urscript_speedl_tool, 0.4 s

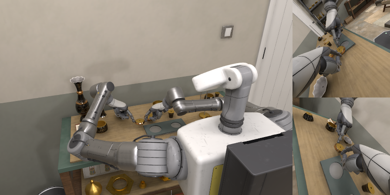R 40 734 1029, 0 100 0, -79 0 61, 0, tips 27 84 102, 31 117 131, 6 44 69, -11 41 63. L -163 736 1059, -1 100 -1, -97 -1 -23, 0, tips 27 -85 102, 31 -119 132, 6 -43 71, -11 -41 63. Base. Camera 1593, -1 48 88, 100 3 0

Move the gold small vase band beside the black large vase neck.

speedl(in_tool([-0.138, -0.050, 0.001, 0.00, 0.00, 0.00]), a=5) # right
rq_move(255) # right
set_thumb([0.000, 0.000, 0.000]) # right
set_index([0.001, -0.002, 0.003]) # right
set_middle([0.000, 0.000, 0.000]) # right
set_ring([0.000, 0.000, 0.000]) # right
speedl(in_tool([-0.049, -0.139, 0.000, 0.00, 0.00, 0.00]), a=5) # left
rq_move(255) # left
set_thumb([0.000, 0.000, 0.000]) # left
set_index([0.002, -0.001, -0.003]) # left
set_middle([0.000, 0.000, 0.000]) # left
set_ring([0.000, 0.000, 0.000]) # left
set_base([0.000, 0.000, 0.000])
